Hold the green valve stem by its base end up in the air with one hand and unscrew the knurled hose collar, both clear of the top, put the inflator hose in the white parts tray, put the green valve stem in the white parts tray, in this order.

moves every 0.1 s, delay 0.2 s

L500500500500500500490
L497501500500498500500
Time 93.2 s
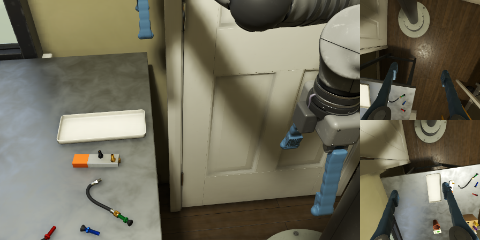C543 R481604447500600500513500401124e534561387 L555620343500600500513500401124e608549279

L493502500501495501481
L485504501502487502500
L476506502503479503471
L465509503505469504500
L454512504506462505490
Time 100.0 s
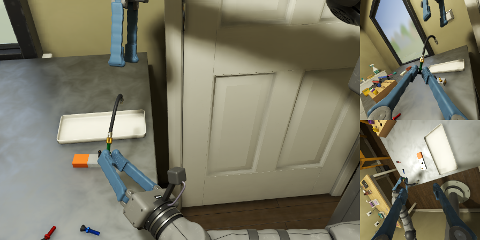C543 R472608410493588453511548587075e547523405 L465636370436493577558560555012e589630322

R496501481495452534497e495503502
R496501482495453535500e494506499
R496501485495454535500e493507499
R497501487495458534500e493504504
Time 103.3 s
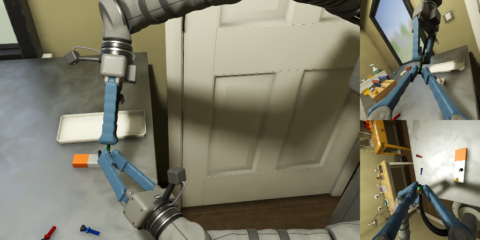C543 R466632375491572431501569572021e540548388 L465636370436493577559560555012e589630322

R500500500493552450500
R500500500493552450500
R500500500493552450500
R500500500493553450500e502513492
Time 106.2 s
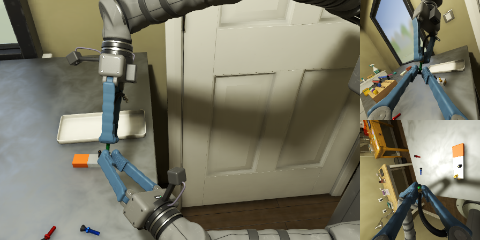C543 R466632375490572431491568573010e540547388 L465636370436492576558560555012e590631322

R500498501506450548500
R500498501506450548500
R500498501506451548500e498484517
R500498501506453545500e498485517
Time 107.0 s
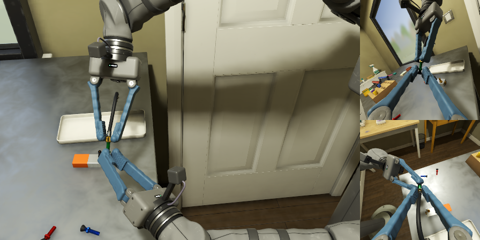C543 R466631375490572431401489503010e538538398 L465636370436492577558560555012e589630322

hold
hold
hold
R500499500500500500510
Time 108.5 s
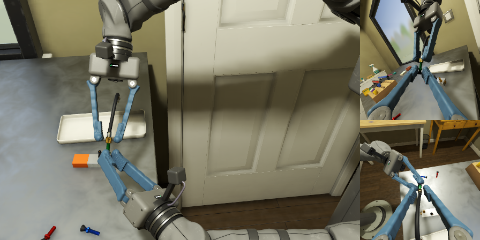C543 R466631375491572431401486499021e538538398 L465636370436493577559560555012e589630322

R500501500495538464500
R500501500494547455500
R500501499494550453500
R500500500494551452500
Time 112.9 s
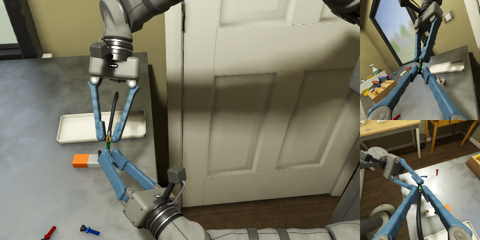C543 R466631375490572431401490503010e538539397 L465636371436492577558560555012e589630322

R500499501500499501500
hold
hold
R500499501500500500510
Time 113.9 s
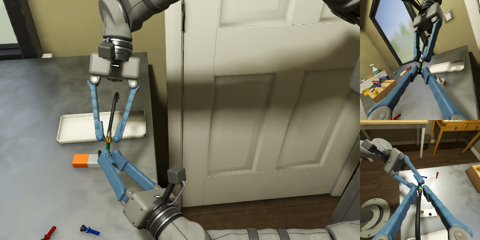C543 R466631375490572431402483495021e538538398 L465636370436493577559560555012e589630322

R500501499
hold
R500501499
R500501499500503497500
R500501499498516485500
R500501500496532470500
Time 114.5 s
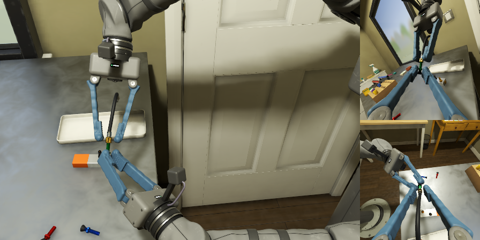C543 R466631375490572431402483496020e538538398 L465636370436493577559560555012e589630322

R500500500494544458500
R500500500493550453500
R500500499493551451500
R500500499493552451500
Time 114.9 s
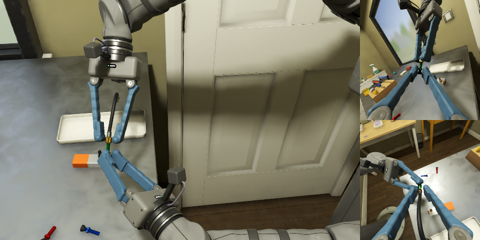C543 R466631375491572431406515529020e539541394 L465636370436493577559560555012e589630322

R500500499493551451500
R500500500493552451500e502512488
R500501500494551451500e502512489
R500501500494552451500
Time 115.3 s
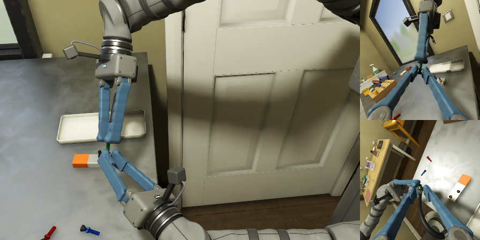C543 R466631375490572431448555565020e539545390 L465636370436493577559560555012e589630322

R500501500494551451500
R500500499493552451500
R500500500493552451500
R500500500493552451500
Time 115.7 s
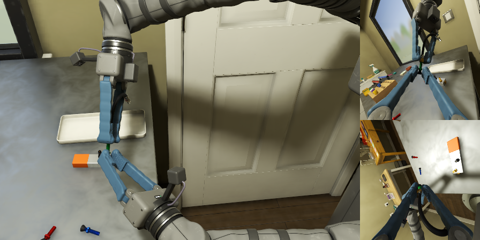C543 R466631375490572432524568569020e540549386 L465636370436493577559560555012e589630322

R500500500493551451500e501513492
R500500500493551451500e501512493
R500500499493552451500e501512494
R500501499493552451487
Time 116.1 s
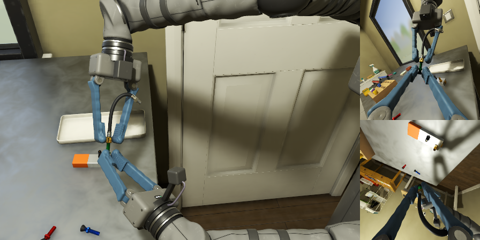C543 R466631375490572432586541530020e541554383 L465636370436493577559560555012e589630322

R500501499493552451500
R500501500493549453500
R500500500495535466500
R500500500498517483500
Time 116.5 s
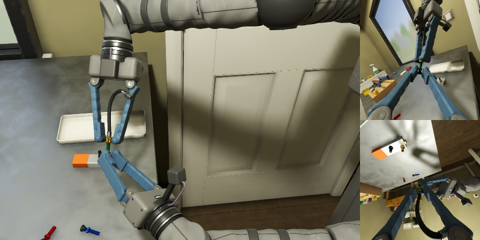C543 R466631375490572431596488474012e541558381 L465636370436493577559560555012e589630322

R500500500501492508497
R500500500504471528497
R500500500505457541497e498486507
R500500500507450547497e498484509
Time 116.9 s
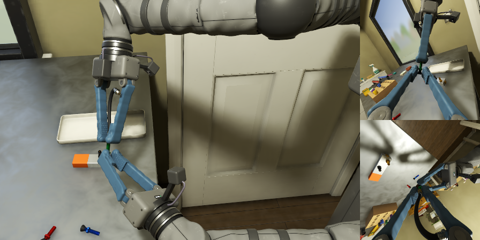C543 R466631375490572431579464451010e541561379 L465636370436493577559560555012e589630322

R500500500507449549500
R500500500507448549500
R500500500507449549500
R500500500507448549500
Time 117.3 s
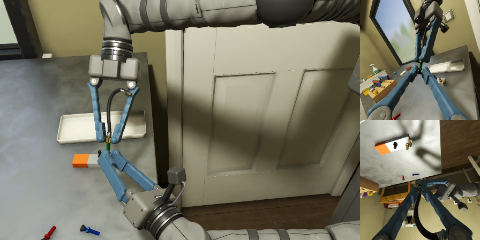C543 R466631375490572431599511497010e541556382 L465636370436493576558560555012e590631322

R500500500507448549500
R500500500507448549500e498484511
R500499501507448549500
R500499501507449549500
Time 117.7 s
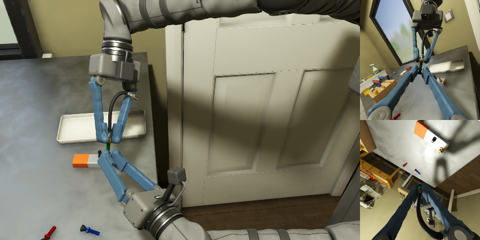C543 R466631375490572431566556550011e540552384 L465636370436493576558560555012e590631322

R500499501506449549500
R500499501506448549500
R500499501506448550500
R500499501507448550500
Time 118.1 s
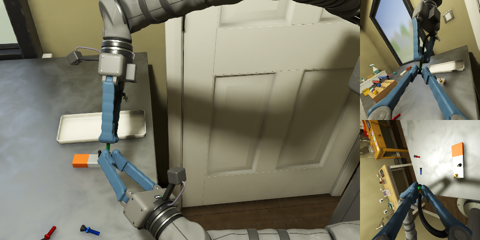C543 R466631375490572432493568573011e540547388 L465636370436492576558560555012e589630322

R500498501507449550500e498484516
R500498502507449549500
R500498502507448549500
R500498502506451546500
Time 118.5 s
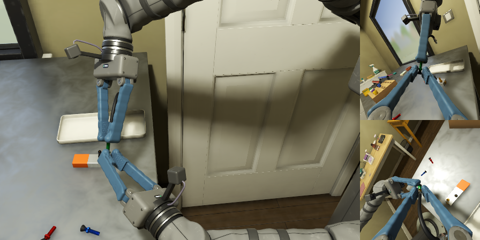C543 R466631375490572431423538551011e539543392 L465636370436492577558560555012e589630322

R500498501505464534500
hold
R500498501501492508500
hold
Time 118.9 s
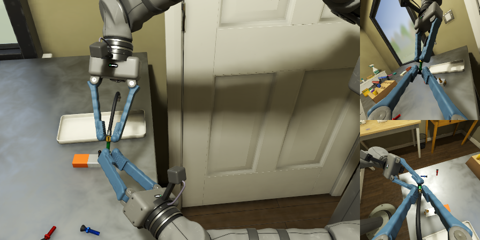C543 R466631375490572431401490503011e538538397 L465636371436492577558560555012e589630322

R500499501
hold
hold
R500500500500500500500
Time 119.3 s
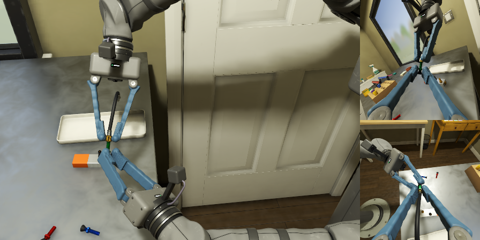C543 R466631375490572431402482496011e538538398 L465636371436492577558560555012e589630322

hold
hold
hold
R500499501500500500510
hold
R500499501500500499500
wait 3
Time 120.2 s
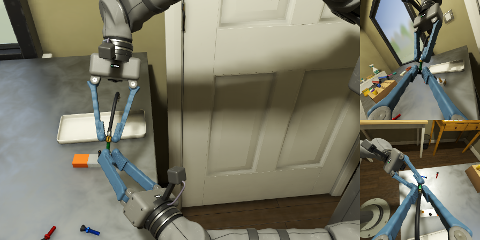C543 R466631375491572431402483496021e538538398 L465636370436493576559560555012e589630322

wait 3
R500501499
R500501499499506495500
R500501499497521480500
R500500500495536466500
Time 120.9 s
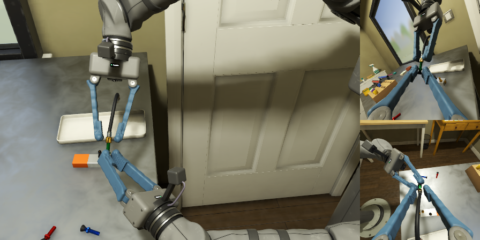C543 R466631375491572431402483496021e538538398 L465636370436493577559560555012e589630322

R500500500494546456500
R500500499494550453500
R500501499494551451500
R500501499494552451500
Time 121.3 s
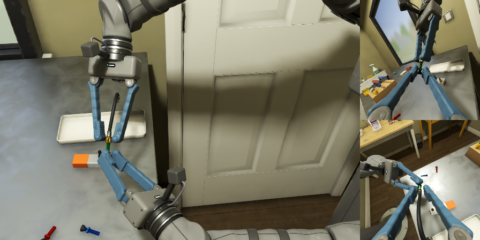C543 R466631375491572431407519533021e539542394 L465636370436493577559560555012e589630322

R500501500493552451500
R500500500493552451500e502512489
R500500500493552451500e502512490
R500500500493552451500e502512490
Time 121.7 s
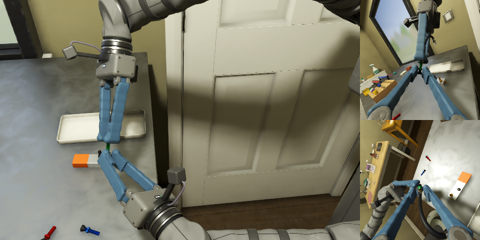C543 R466631375490572432453557567021e540545390 L465636370436493577559560555012e589630322

R500501499493551451500
R500500499493551451500
R500500500493551451500
R500500500493552450500
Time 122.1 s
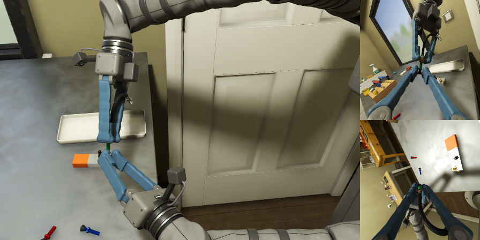C543 R466631375490572431530568567021e540549386 L465636370436493577559560555012e589630322

R500500500494552450500
R500501500494552450500e501513492
R500501499493551451500
R500500499493551451487
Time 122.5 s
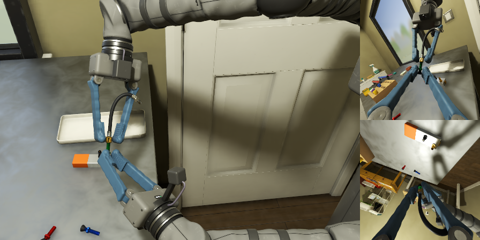C543 R466631375490572431589537526021e541555383 L465636370436493577559560555012e589630322

R500500500493552451500
R500500500494546456500
R500500500496531471500
R500500500499510491500
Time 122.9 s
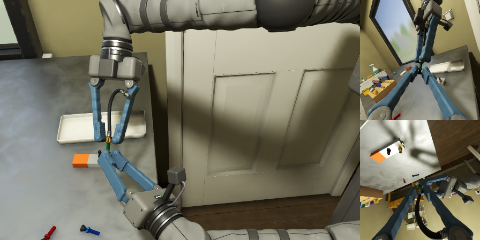C543 R466631375490572431594484470021e541559380 L465636370436493577559560555012e589630322

R500500500502485514500e499493503
R500500500504466533497e498488506
R500500500506454543497e498485508
R500500500507450548497e498485508
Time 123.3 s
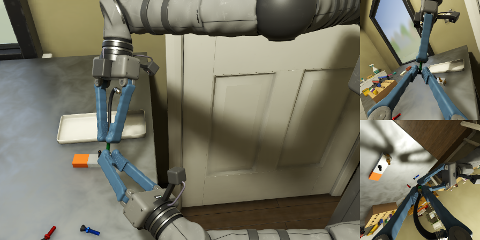C543 R466631375490572432581466452010e542561379 L465636370436493577558560555012e589630322

R500500500507449549497
R500500500507448549497
R500500500507448549497
R500500500507448549500
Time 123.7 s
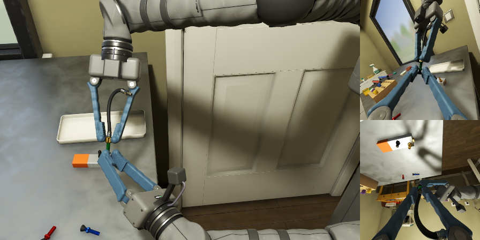C543 R466631375490572431599514501010e541556382 L465636370436492576558560555012e590631322

R500500500507448549497
R500500500506448549497
R500500500506449549497e498484512
R500500500506449549497
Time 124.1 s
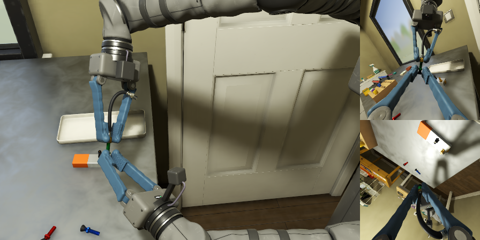C543 R466631375490572431561558553010e540552384 L465636370436493576558560555012e590631322

R500499501507449549497
R500499501507448550497
R500499501507448550500
R500499501507448549500
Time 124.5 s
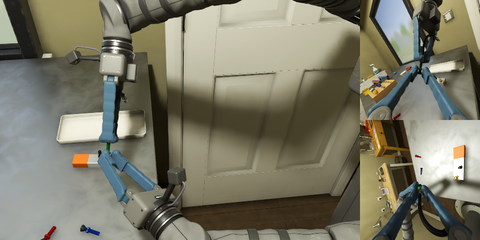C543 R466631375490572431477566572010e540546389 L465636370436492576558560555012e590630322

R500499501507449549500
R500498501507449549500e497484518
R500498501506448549500
R500498502506454543500
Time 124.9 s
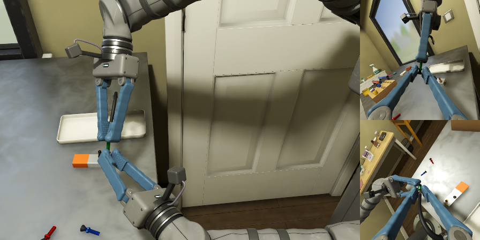C543 R466631375490572432415529543010e539542393 L465636370436492577558560555012e589630322

R500498501504469529500
R500499501502484515500
hold
R500499501
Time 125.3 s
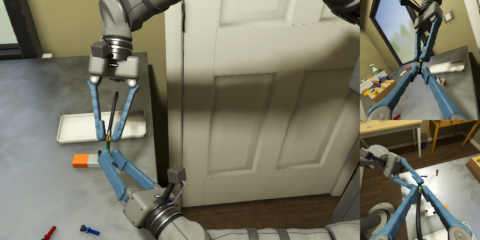C543 R466631375490572432401486499010e538538398 L465636370436492577558560555012e589630322

hold
R500499501500500500510
hold
R500499500
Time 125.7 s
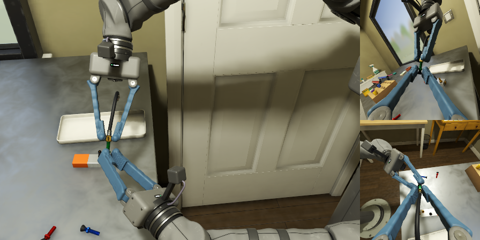C543 R466631375490572431401483496010e538538398 L465636370436492577559560555012e589630322

hold
hold
hold
R500501499
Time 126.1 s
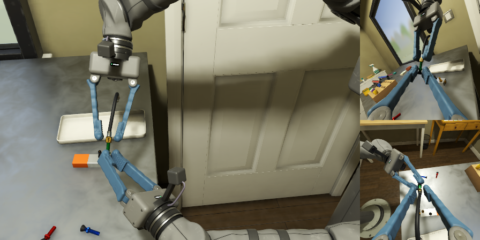C543 R466630375490572431401483496020e538538398 L465636370436493577559560555012e589630322

hold
R500502499500501499500
R500501500498513488500
R500501500496529473500
R500500500495542460500
R500500499494549454500
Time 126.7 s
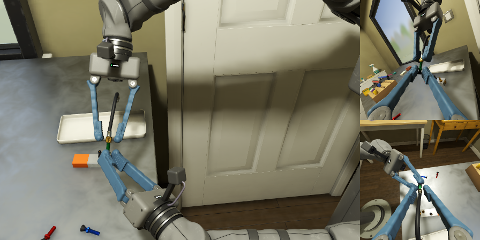C543 R466631375490572431401486499020e538538397 L465636370436493577559560555012e589630322

R500501499493551452500
R500500499493551451500
R500501500493551451500
R500500500493551451500
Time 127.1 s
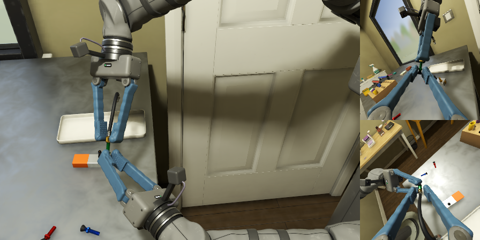C543 R466631375490572432417532546020e539542392 L465636370436493577559560555012e589630322

R500501500493552451500e502512489
R500500500493552451500
R500500500493552451500
R500500499493551451500
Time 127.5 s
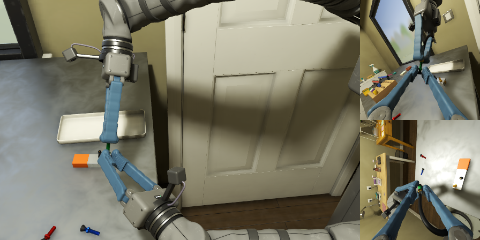C543 R466631375490572431481566572020e540547388 L465636370436493577559560555012e589630322

R500500499493551451500
R500501500494551450500
R500500500494551450500
R500501499493552450500e501513492
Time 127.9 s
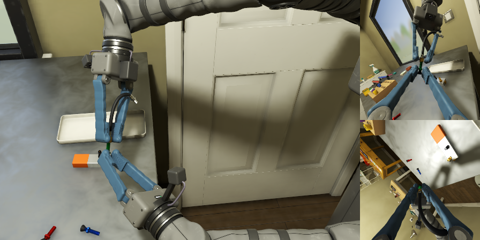C543 R466631375490572431557561555020e540551385 L465636370436493577559560555012e589630322

R500500500493552451500
R500500499493552451487
R500500500493551451500
R500501500494550452500
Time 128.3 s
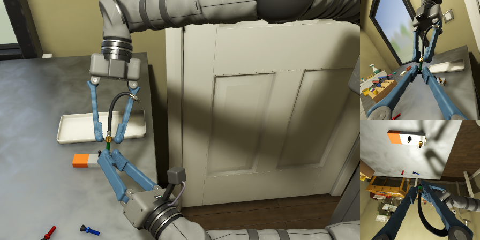C543 R466631375490572431598518505020e541556382 L465636370436493577559560555012e589630322

R500500500495538463500
R500500500497522479500
R500500499500497503500
R500500500503475525497e499491504
